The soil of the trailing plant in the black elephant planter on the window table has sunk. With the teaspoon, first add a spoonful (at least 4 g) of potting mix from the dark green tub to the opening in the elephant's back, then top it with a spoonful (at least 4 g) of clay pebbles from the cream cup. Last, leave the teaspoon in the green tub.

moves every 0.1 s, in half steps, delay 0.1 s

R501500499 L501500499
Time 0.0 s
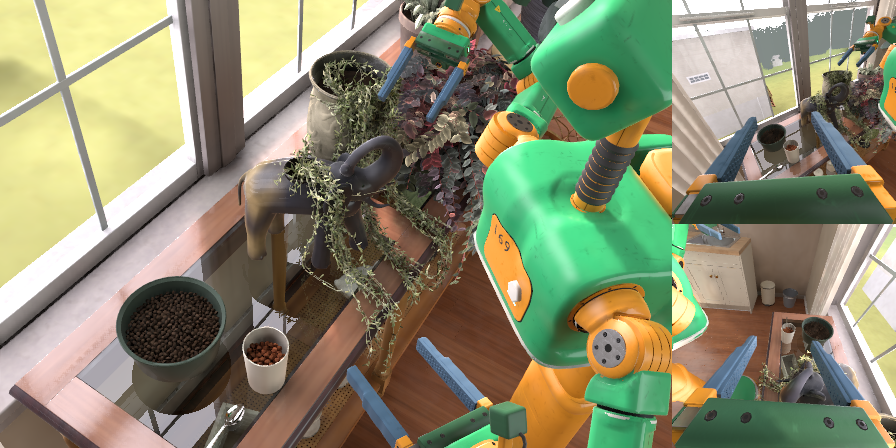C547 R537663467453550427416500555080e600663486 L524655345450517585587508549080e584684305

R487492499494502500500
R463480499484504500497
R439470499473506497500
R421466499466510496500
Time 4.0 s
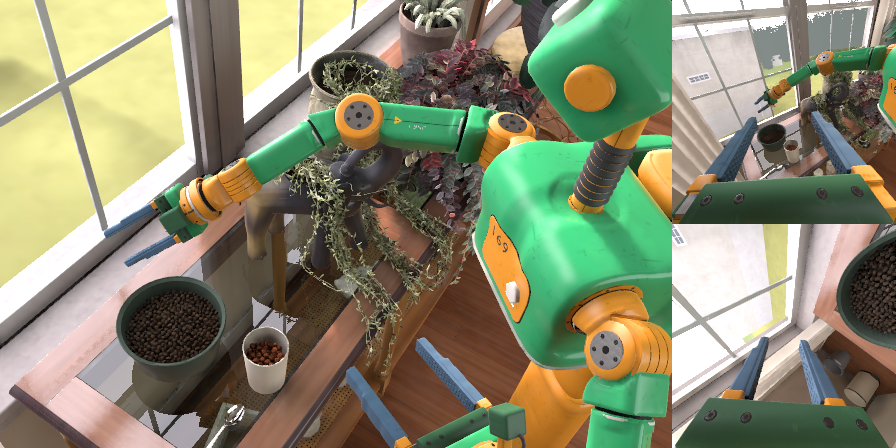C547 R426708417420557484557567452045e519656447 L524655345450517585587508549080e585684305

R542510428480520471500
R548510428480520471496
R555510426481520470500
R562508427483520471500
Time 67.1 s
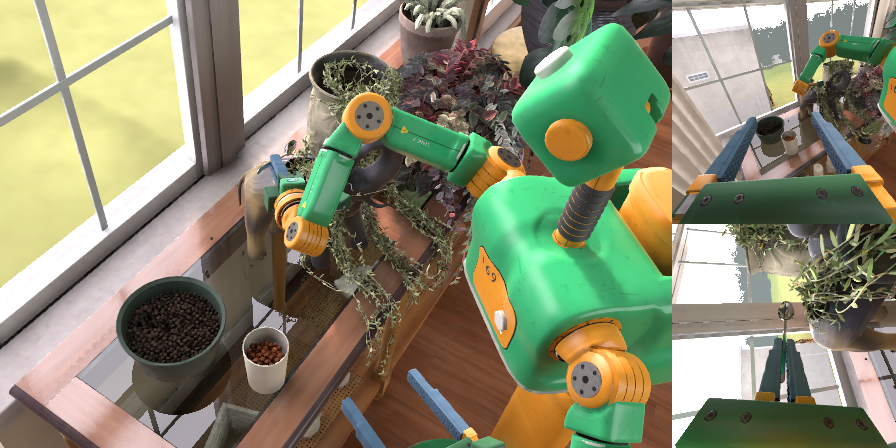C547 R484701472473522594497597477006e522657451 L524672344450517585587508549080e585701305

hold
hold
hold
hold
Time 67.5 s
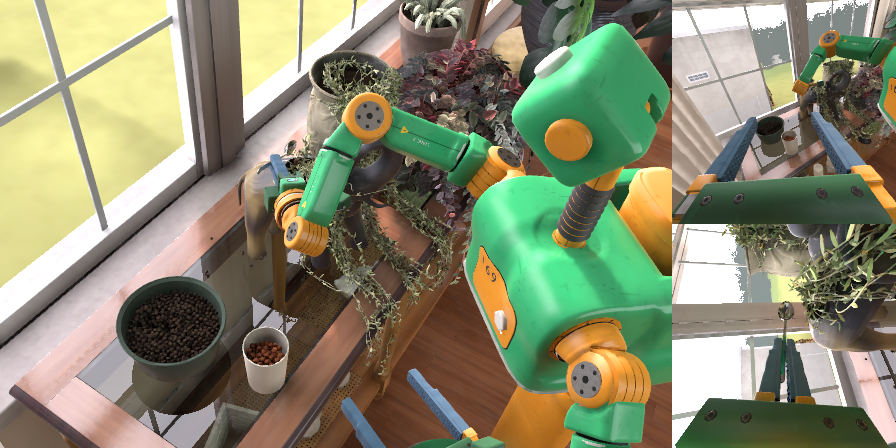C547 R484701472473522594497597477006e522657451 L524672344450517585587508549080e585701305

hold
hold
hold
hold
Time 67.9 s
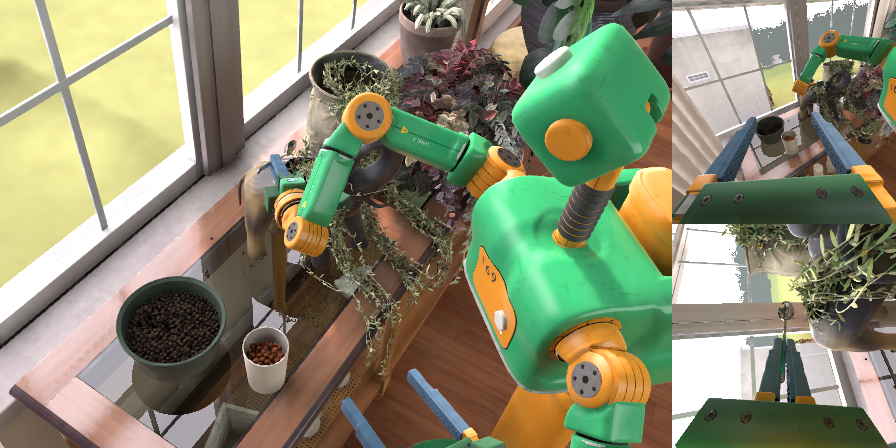C547 R484701472473522594497597477006e522657451 L524672344450517585587508549080e585701305

hold
hold
hold
hold
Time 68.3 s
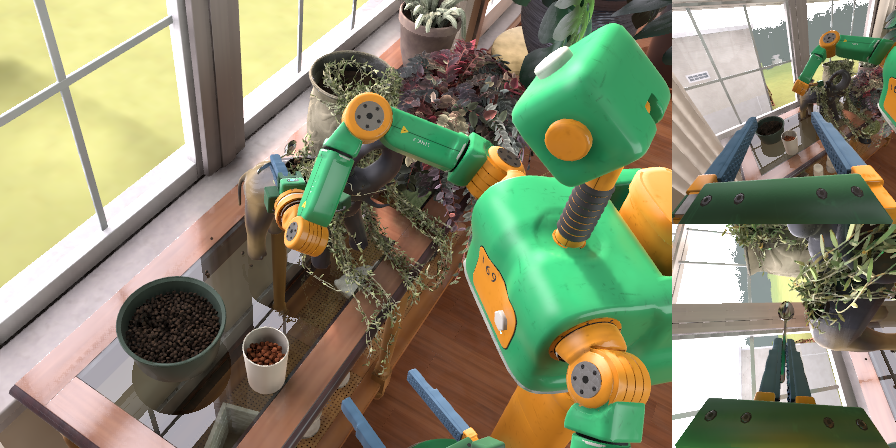C547 R484701472473522594497597477006e522657451 L524672344450517585587508549080e585701305

hold
hold
hold
hold
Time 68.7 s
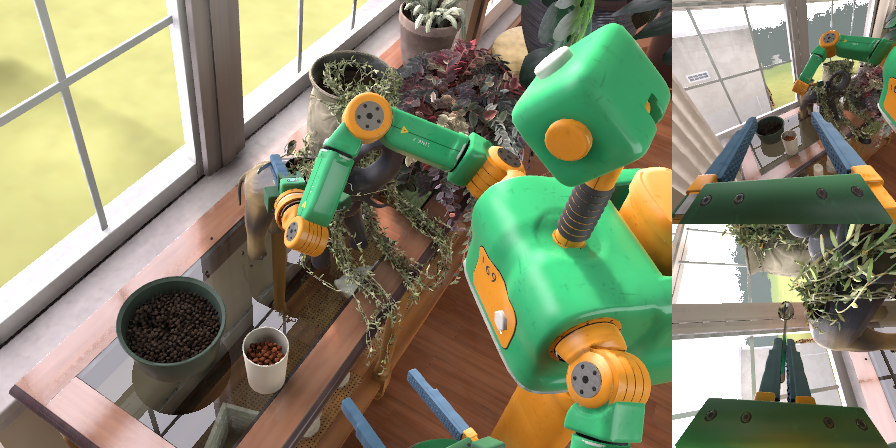C547 R484701472473522594497597477006e522657451 L524672344450517585587508549080e585701305

hold
hold
hold
hold
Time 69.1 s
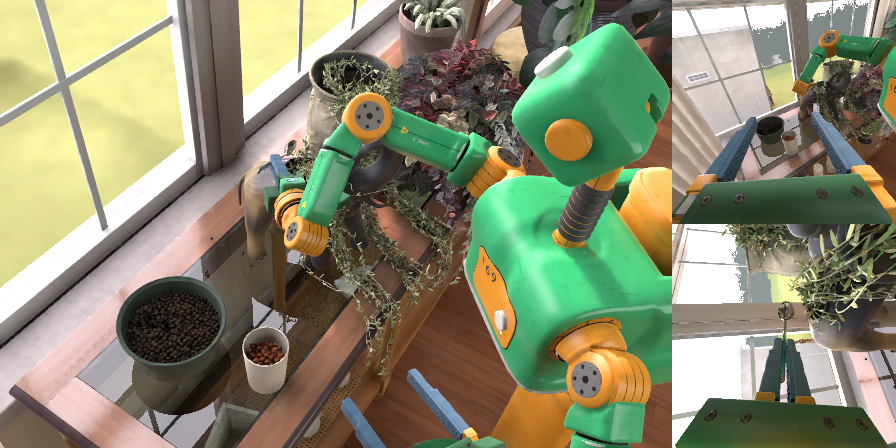C547 R484701472473522594497597477006e522657451 L524672344450517585587508549080e585701305

hold
hold
hold
hold
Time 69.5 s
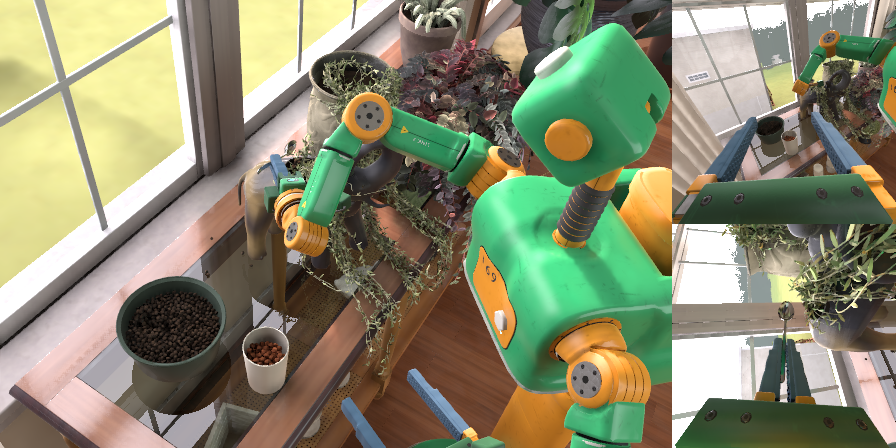C547 R484701472473522594497597477006e522657451 L524672344450517585587508549080e585701305

hold
hold
hold
hold
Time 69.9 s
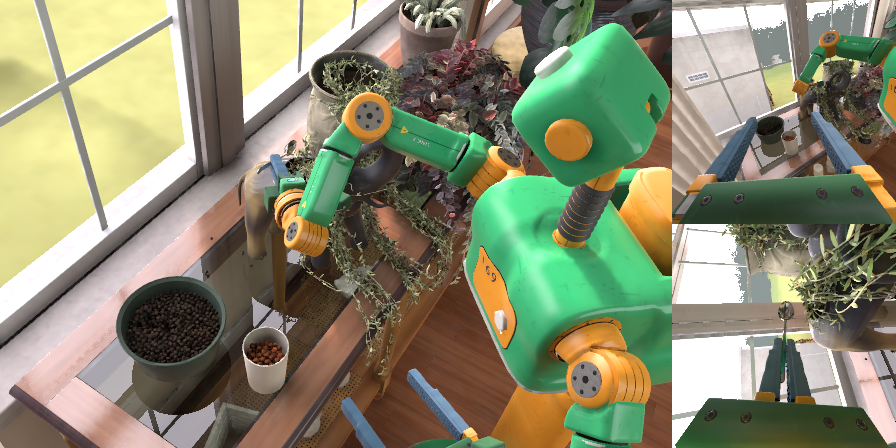C547 R484701472473522594497597477006e522657451 L524672344450517585587508549080e585701305

hold
hold
hold
hold
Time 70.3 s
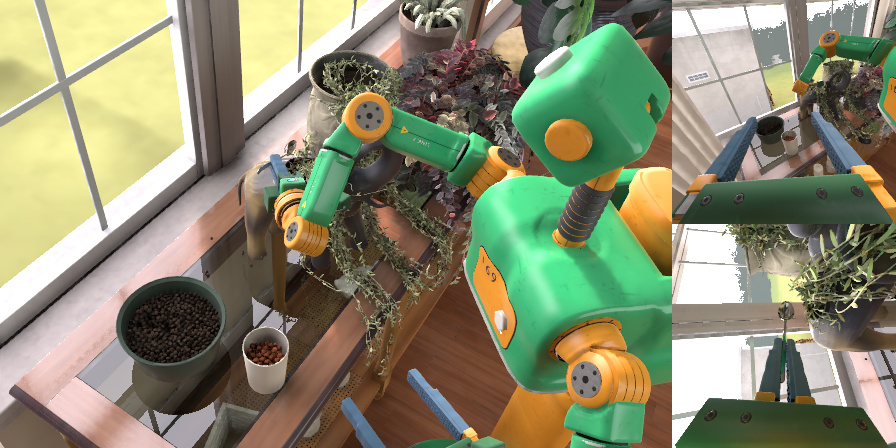C547 R484701472473522594497597477006e522657451 L524672344450517585587508549080e585701305

hold
hold
hold
hold
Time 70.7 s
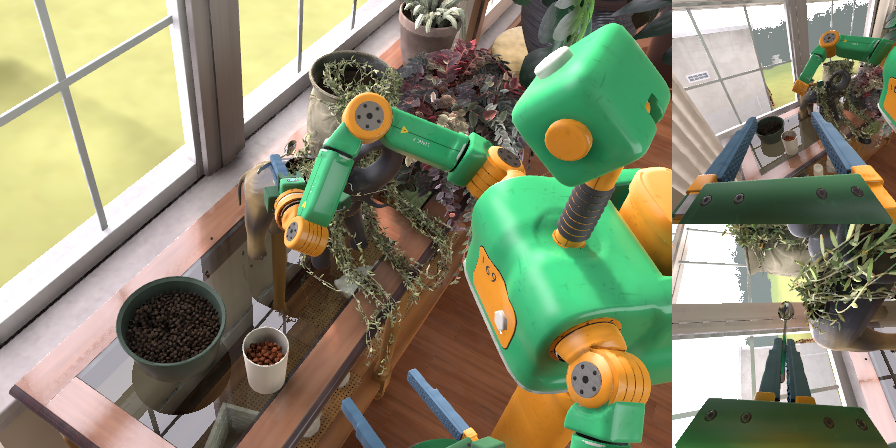C547 R484701472473522594497597477006e522657451 L524672344450517585587508549080e585701305

hold
hold
hold
hold
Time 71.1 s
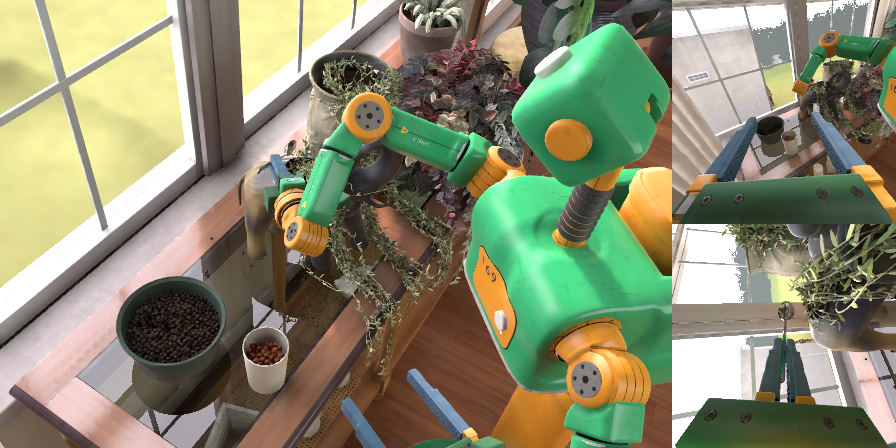C547 R484701472473522594497597477006e522657451 L524672344450517585587508549080e585701305

hold
hold
hold
R506496500493494496500
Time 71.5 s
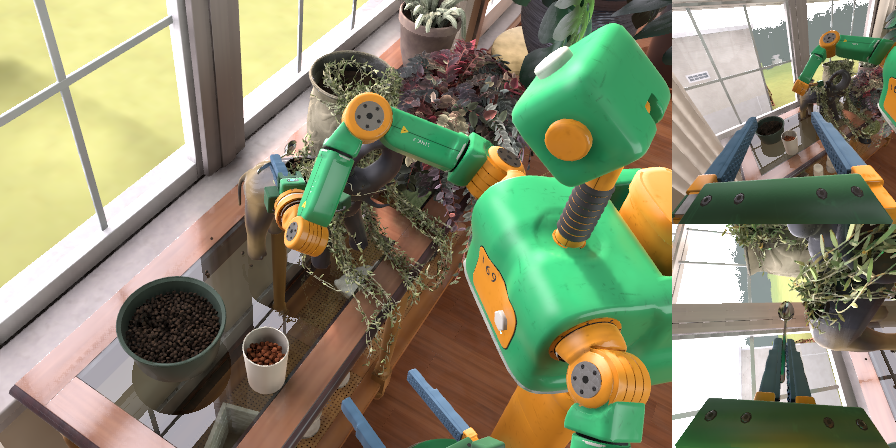C547 R484701472473522594497597477006e522657451 L524672344450517585587508549080e585701305

R511492496485486490500
R517488496481480483500
R518488497479478481500
R517488496478478480500
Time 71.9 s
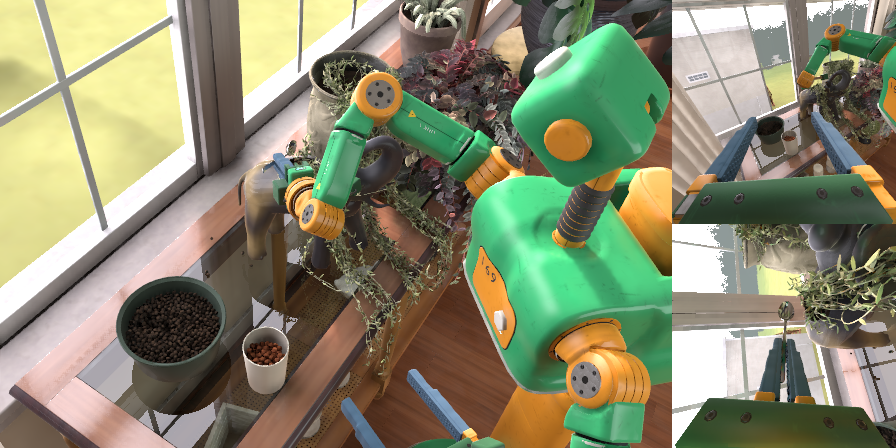C547 R486699471463537586511593465006e527650460 L524672344450517585587508549080e585701305

R515488495479478479500
R515490495482476478500
R517490496482474478500
R517490496482472478500
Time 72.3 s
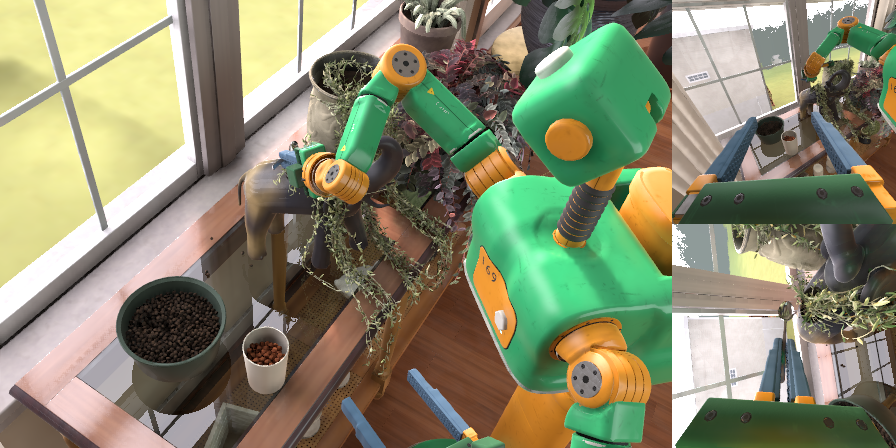C547 R489697470457555571533583456006e536647472 L524672344450517585587508549080e584701305

R517492496483472480500
R515492498485472481500
R516492500485472481500e538542547
R516492500485470481500e532550539
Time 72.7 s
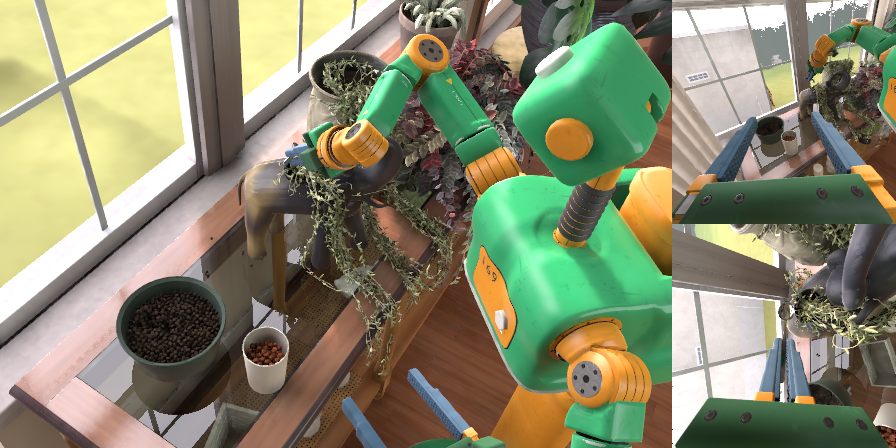C547 R492695470453570554554571455006e546652482 L524672345450517585587508549080e584701305

R517492502487470481500e527548532
R514492502487470481500
R514494502489470479500
R514494502490470481500
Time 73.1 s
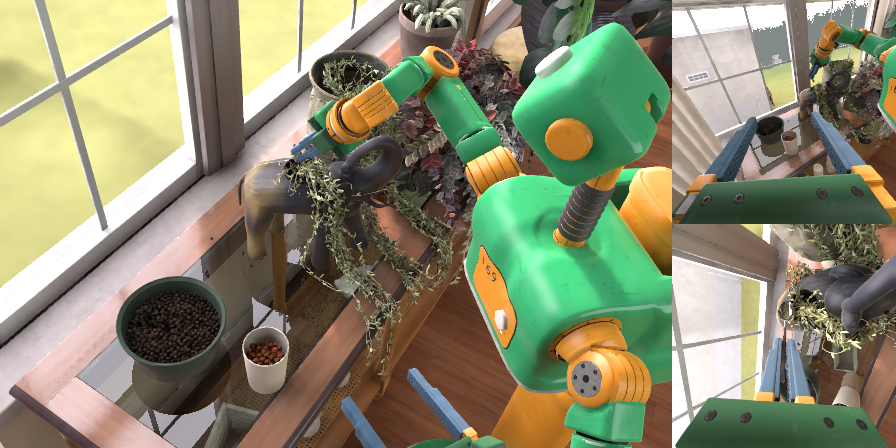C547 R495693470454582535573557462006e552661488 L524671345450517585587508549080e584701305

R516492500490468481500
R516492503489468482500
R514492505492468482500
R513494503493468483500
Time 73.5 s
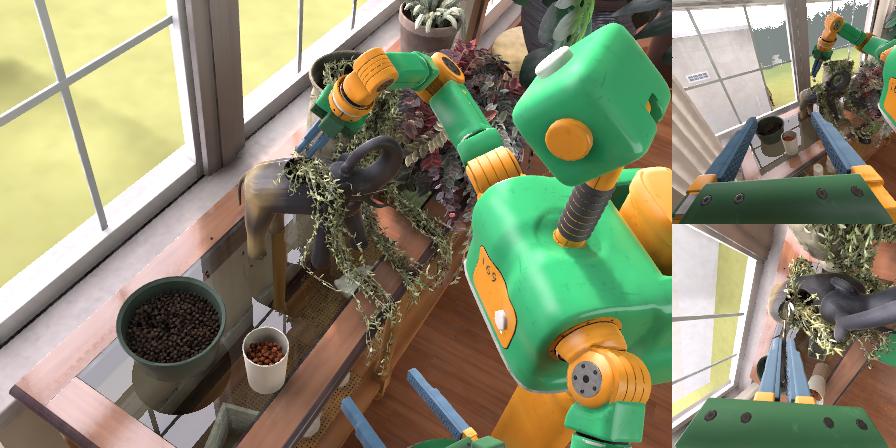C547 R498692471460590517587544477006e555664490 L524672345450517585587508549080e584701305

R513494503492468482500
R513494503492468482500
R513494503495466482500
R512494505496466483500
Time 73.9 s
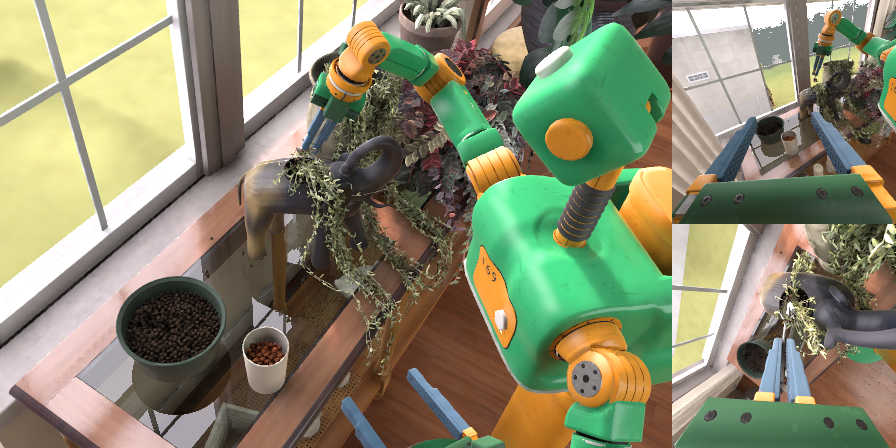C547 R500691471470595503595530497006e554664490 L524672345450517585587508549080e584701305

R512494505495466482500
R510496504495466482500
R510496504496466483500
R509496505498466485500
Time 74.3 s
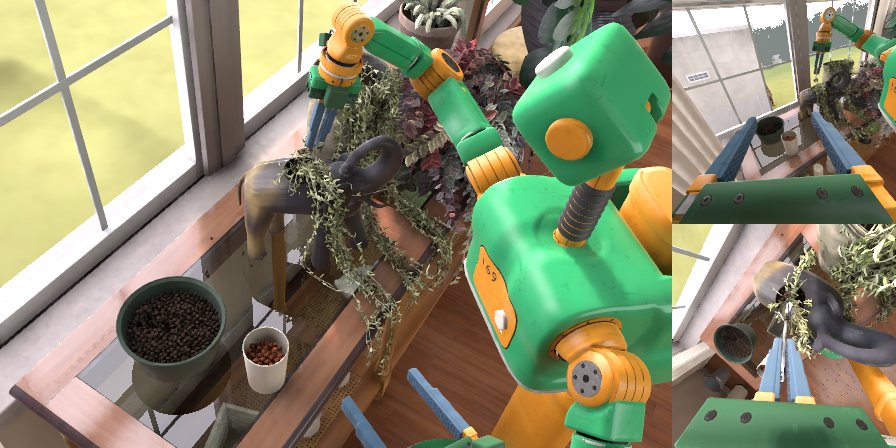C547 R502690472483598493596518520006e552660488 L524672345450517585587508549080e584701305

R507498504496464486500
R507500504498464485500e486474485
R507500504498466485500e486468482
R506500505498466485500e482468478
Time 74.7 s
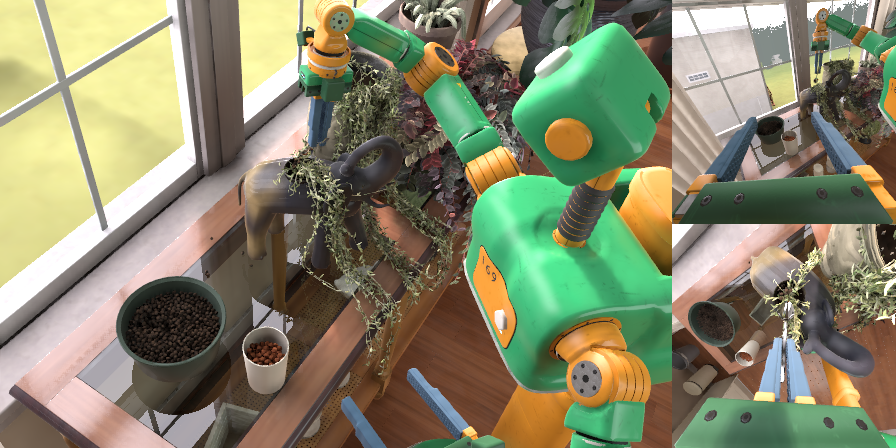C547 R503689473498599487589508544006e549655485 L524672345450517585587508549080e584701305

R506500505498464487500e480470477
R506502505499468489500e482476478
R504500504499476492500e485480481
R504500501500486494500
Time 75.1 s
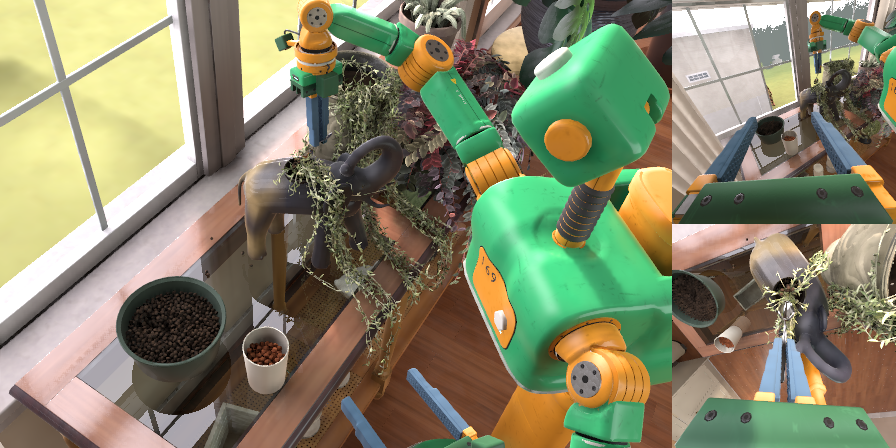C547 R503690474510599486578501563006e545650481 L524671345450517585587508549080e584701305

hold
R503500500
hold
hold
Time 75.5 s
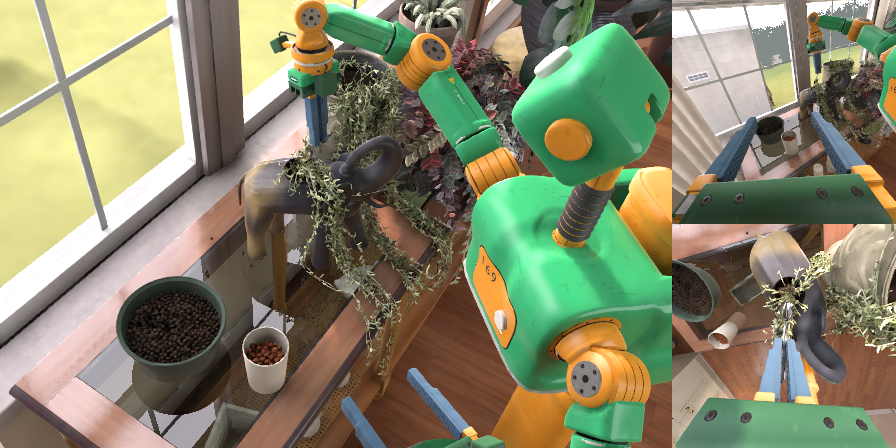C547 R503690474511598487576500565006e545649480 L524672345450517585587508549080e584701305

hold
hold
hold
hold
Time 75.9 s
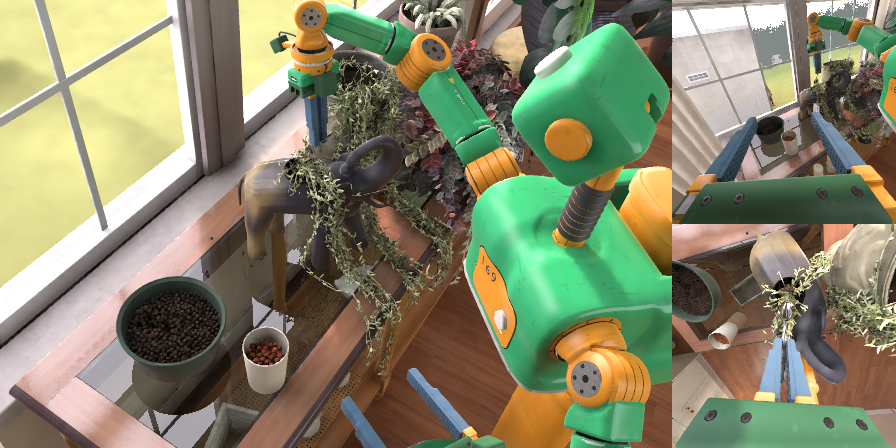C547 R503690474511598487576500565006e545650480 L524672345450517585587508549080e584701305

hold
hold
hold
hold
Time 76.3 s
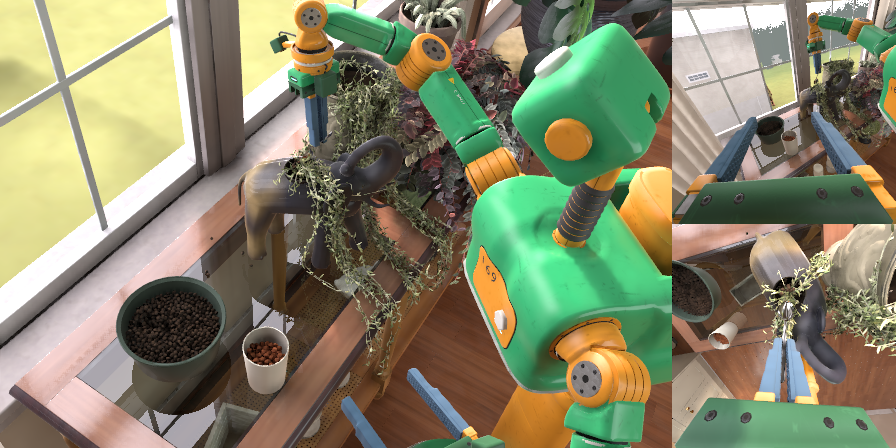C547 R503690474511598487576500565006e545650480 L524672345450517585587508549080e584701305

hold
hold
hold
hold
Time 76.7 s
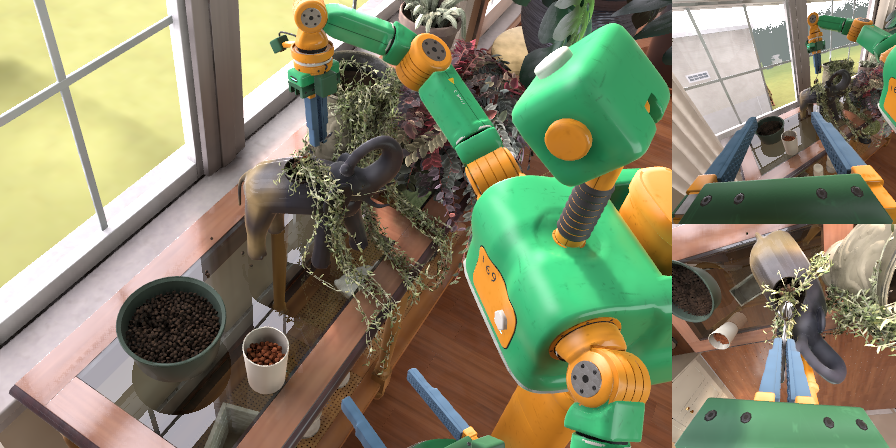C547 R503690474511598487576500565006e545650480 L524672345450517585587508549080e584701305

hold
hold
hold
hold
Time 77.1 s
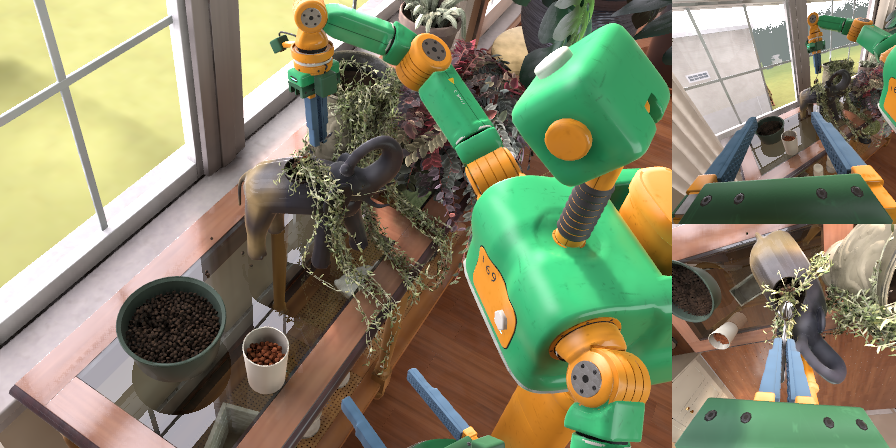C547 R503690474511598487576500565006e545650480 L524672345450517585587508549080e584701305

hold
hold
hold
hold
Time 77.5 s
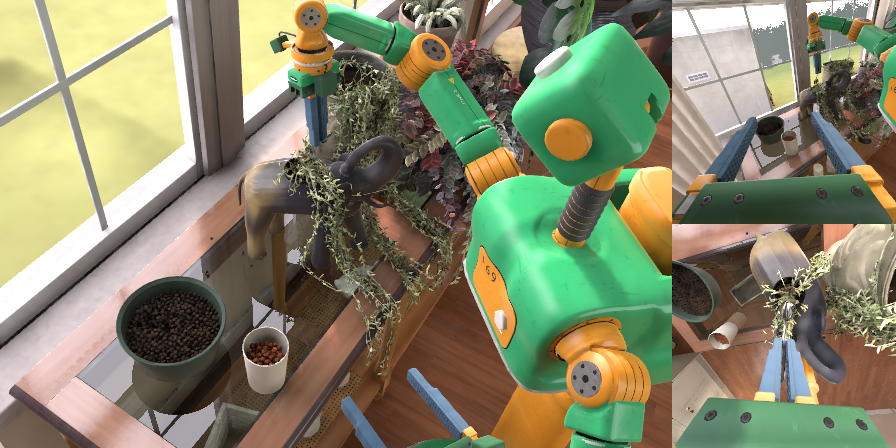C547 R503690474511598487576500565006e545650480 L524672345450517585587508549080e584701305

hold
hold
hold
hold
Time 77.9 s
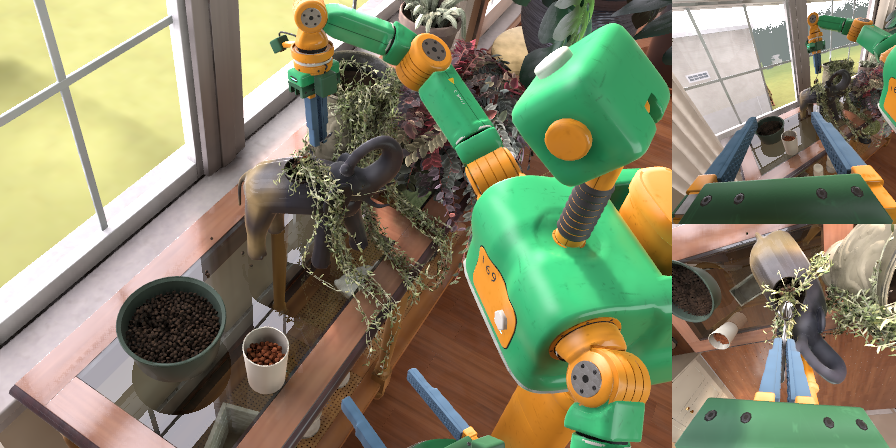C547 R503690474511598487576500565006e545650480 L524672345450517585587508549080e584701305

hold
hold
hold
hold
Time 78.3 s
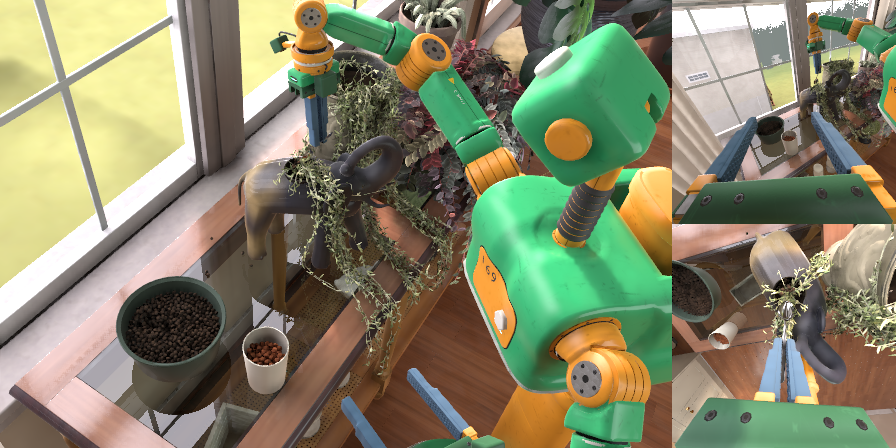C547 R503690474511598487576500565006e545650480 L524672345450517585587508549080e584701305

hold
hold
hold
hold
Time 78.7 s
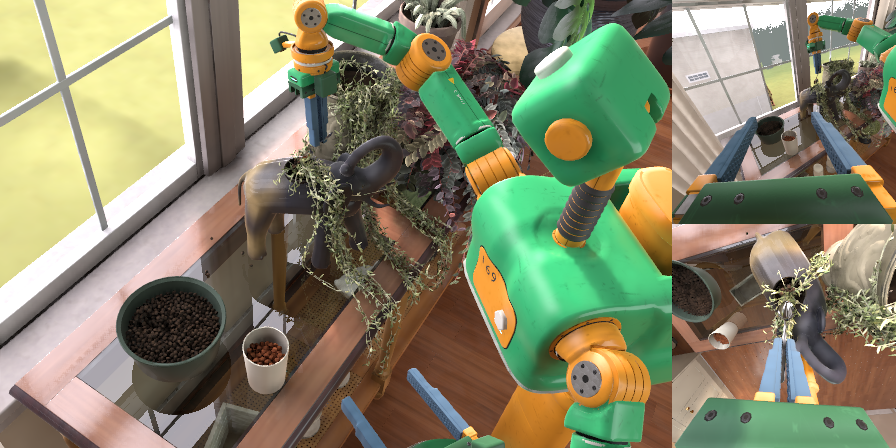C547 R503690474511598487576500565006e545650480 L524672345450517585587508549080e584701305

hold
hold
hold
hold
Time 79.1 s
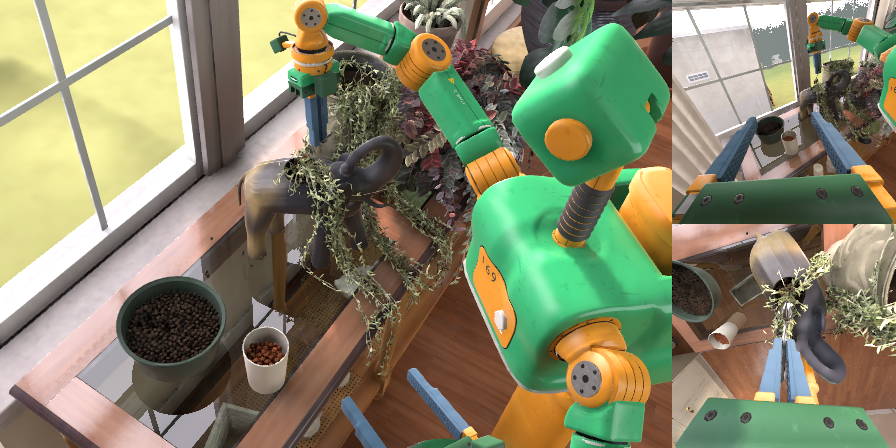C547 R503690474511598487576500565006e545650480 L524672345450517585587508549080e584701305

hold
hold
hold
hold
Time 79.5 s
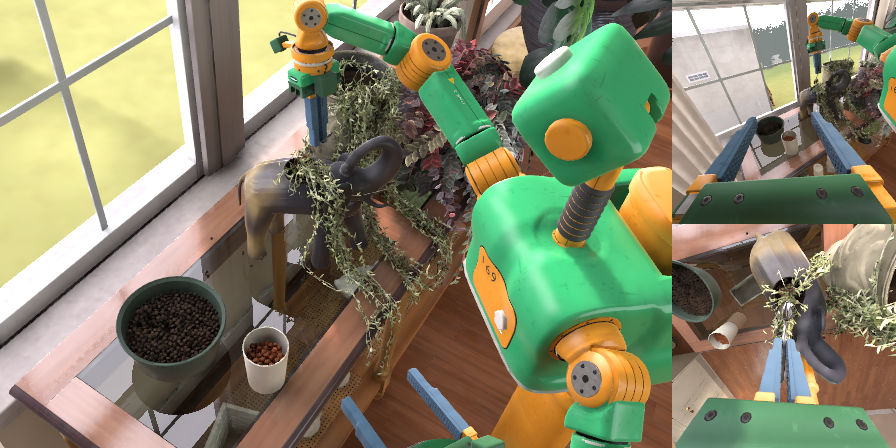C547 R503690474511598487576500565006e545650480 L524672345450517585587508549080e584701305

hold
hold
hold
hold
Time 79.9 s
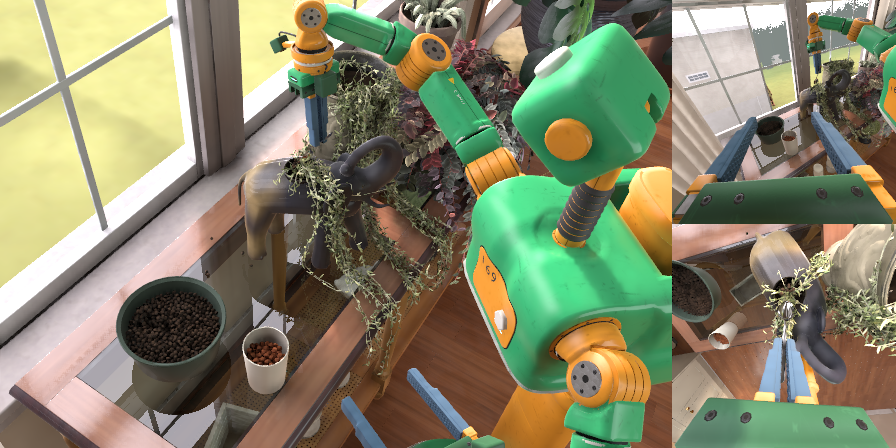C547 R503690474511598487576500565006e545650480 L524672345450517585587508549080e584701305

hold
hold
hold
hold
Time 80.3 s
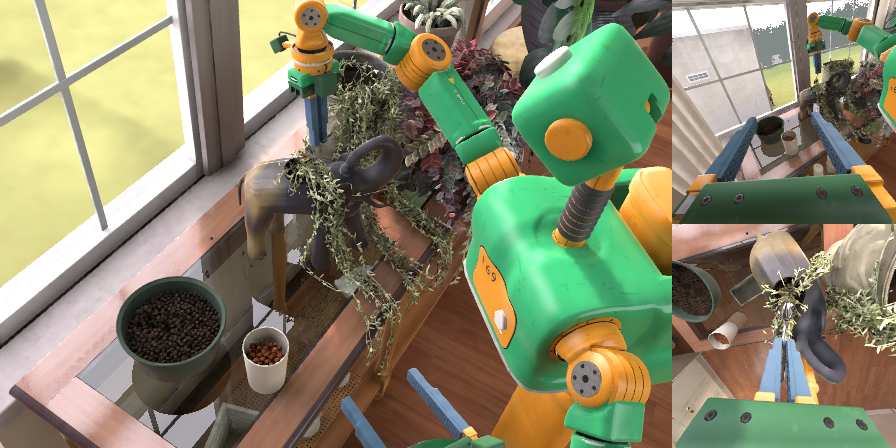C547 R503690474511598487576500565006e545650480 L524672345450517585587508549080e584701305

hold
hold
hold
hold
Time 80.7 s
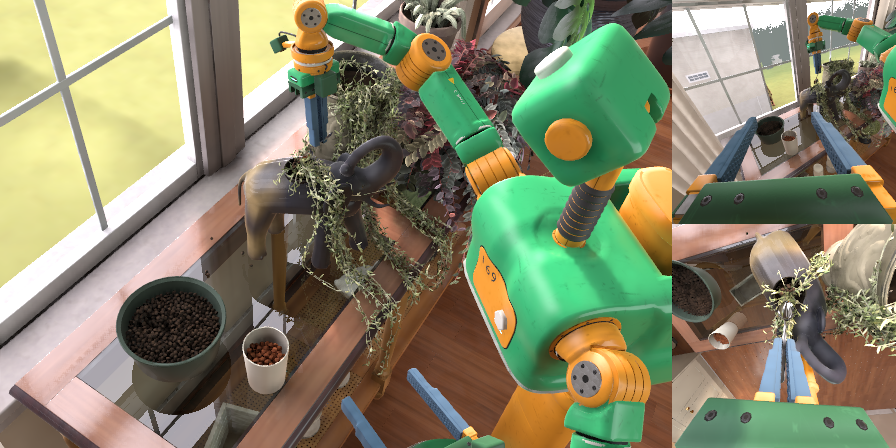C547 R503690474511598487576500565006e545650480 L524672345450517585587508549080e584701305

hold
hold
hold
hold
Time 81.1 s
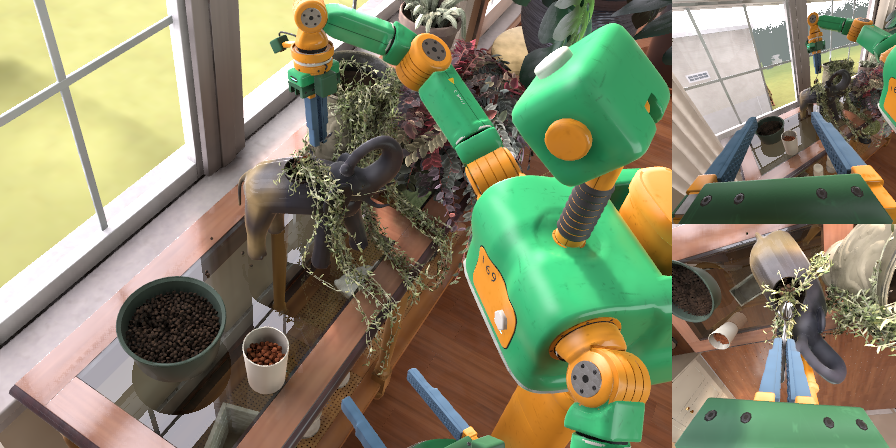C547 R503690474511598487576500565006e545650480 L524672345450517585587508549080e584701305

hold
hold
hold
hold
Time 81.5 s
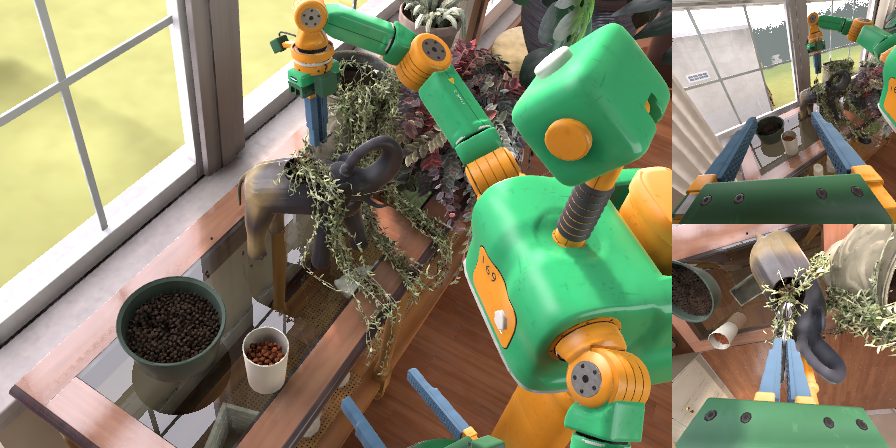C547 R503690474511598487576500565006e545650480 L524672345450517585587508549080e584701305

hold
hold
hold
hold
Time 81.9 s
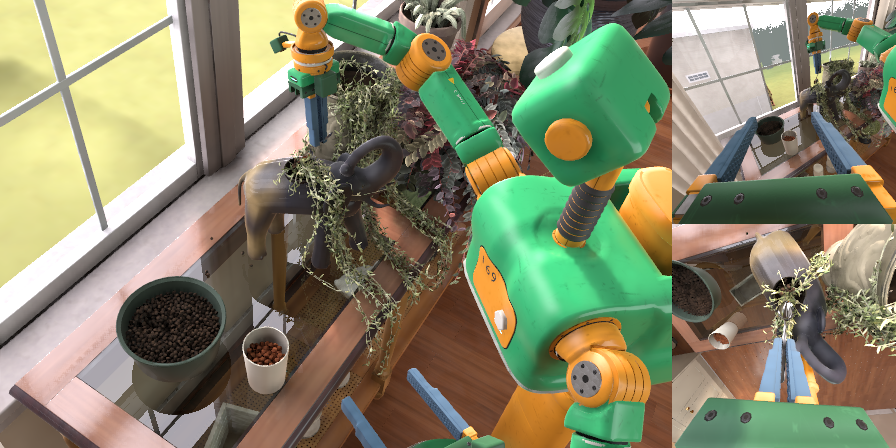C547 R503690474511598487576500565006e545650480 L524672345450517585587508549080e584701305

hold
hold
hold
hold
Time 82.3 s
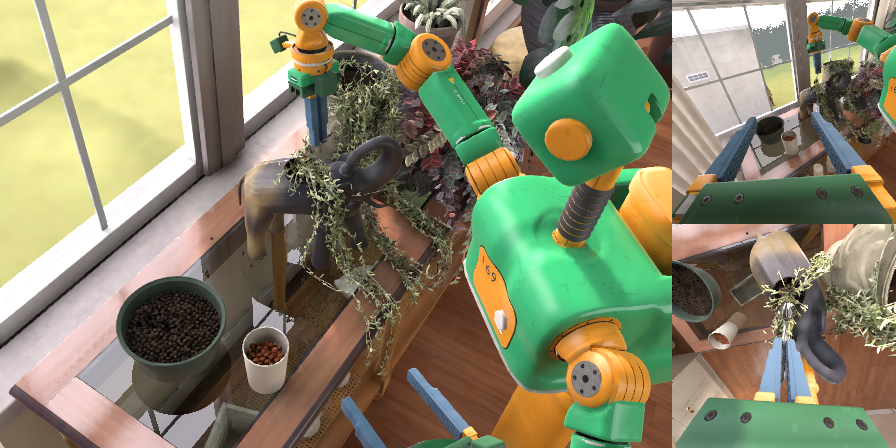C547 R503690474511598487576500565006e545650480 L524672345450517585587508549080e584701305

hold
hold
hold
hold
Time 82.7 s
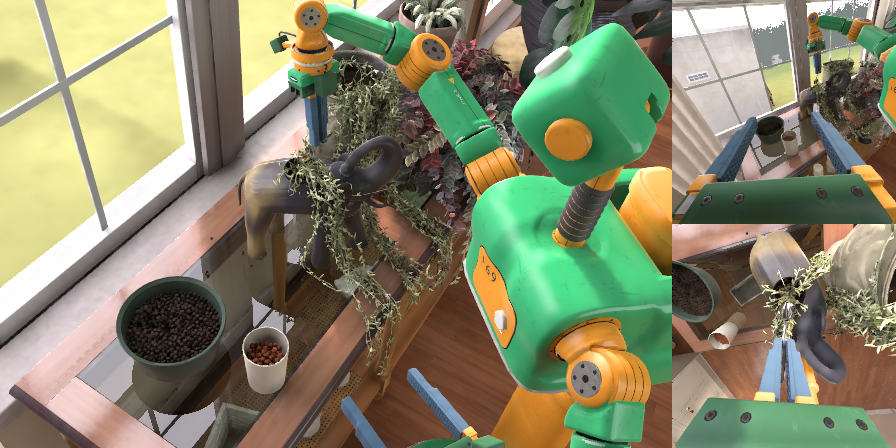C547 R503690474511598487576500565006e545650480 L524672345450517585587508549080e584701305

hold
hold
hold
hold
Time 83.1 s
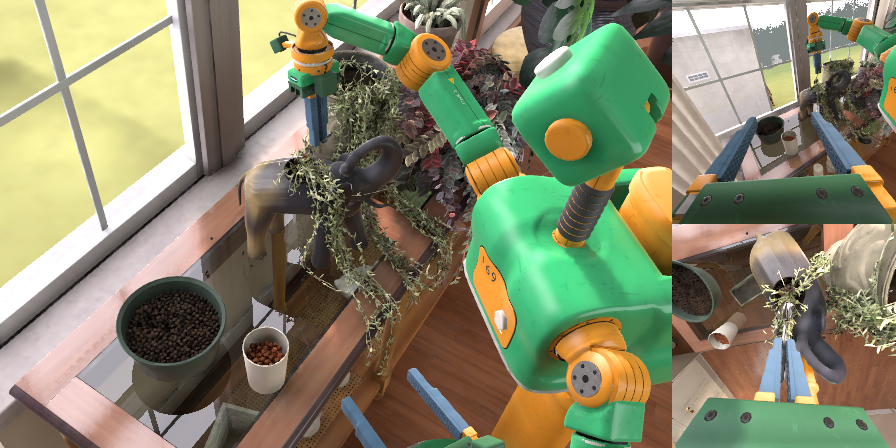C547 R503690474511598487576500565006e545650480 L524672345450517585587508549080e584701305

hold
hold
hold
hold
